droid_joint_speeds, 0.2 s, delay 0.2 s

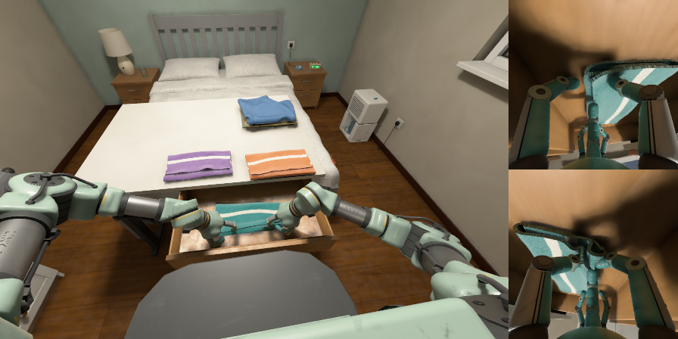R joints 31 41 -59 108 -148 79 59, 420 -139 743, 13 37 -92, -88 46 6, 9, tips 0 -17 141, 9 5 138, -10 4 138. L joints 75 29 -122 107 -142 43 117, 420 55 745, 14 -37 -92, 88 47 -6, 49, tips 0 35 147, 28 -16 147, -26 -15 146. Torso joints 401. Base. Head -8 48. Camera 104 -12 1434, 66 -9 -74, -14 -99 0

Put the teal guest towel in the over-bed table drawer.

[0.01, -0.01, 0.00, -0.02, 0.04, 0.01, -0.02, 0.86, 0.000, -0.032, 0.022, 0.038, 0.023, 0.028, -0.044, 0.023, 0.027, 0.00, 0.00, 0.00, 0.00, 0.00, 0.00, 0.00, 0.69, 0.000, -0.005, 0.004, -0.005, 0.001, 0.001, 0.000, 0.000, 0.000, 0.000, 0.000, 0.000, 0.00, 0.00, 0.00]
